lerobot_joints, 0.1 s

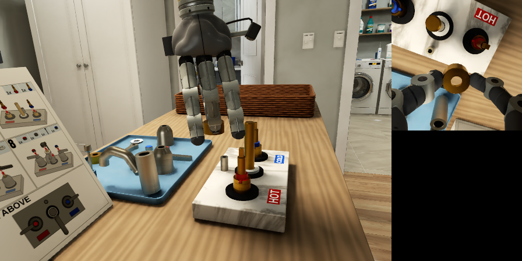R joints 40 33 62 114 -51 70 -97, 512 90 999, -13 0 -99, -43 90 6, 32, tips 0 -29 176, 30 94 177, 0 26 178, -30 99 175. Torso joints 778. Base. Camera 327 537 1117, 43 -86 -28, -90 -43 -5
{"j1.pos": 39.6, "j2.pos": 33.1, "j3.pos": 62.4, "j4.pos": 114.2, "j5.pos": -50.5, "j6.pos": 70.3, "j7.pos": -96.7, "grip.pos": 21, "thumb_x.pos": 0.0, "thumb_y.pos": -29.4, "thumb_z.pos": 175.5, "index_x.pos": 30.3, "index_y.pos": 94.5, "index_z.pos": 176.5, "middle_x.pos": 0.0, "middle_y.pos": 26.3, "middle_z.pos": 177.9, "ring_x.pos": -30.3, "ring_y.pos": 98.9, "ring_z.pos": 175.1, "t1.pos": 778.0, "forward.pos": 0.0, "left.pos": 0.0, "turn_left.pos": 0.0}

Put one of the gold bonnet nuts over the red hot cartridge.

{"j1.pos": 41.4, "j2.pos": 31.7, "j3.pos": 67.6, "j4.pos": 119.1, "j5.pos": -52.4, "j6.pos": 70.3, "j7.pos": -106.0, "grip.pos": 12, "thumb_x.pos": 0.0, "thumb_y.pos": -18.0, "thumb_z.pos": 172.5, "index_x.pos": 30.3, "index_y.pos": 94.4, "index_z.pos": 176.6, "middle_x.pos": 0.0, "middle_y.pos": 9.0, "middle_z.pos": 172.6, "ring_x.pos": -30.3, "ring_y.pos": 98.8, "ring_z.pos": 175.2, "t1.pos": 778.3, "forward.pos": 0.1, "left.pos": 0.0, "turn_left.pos": 0.0}
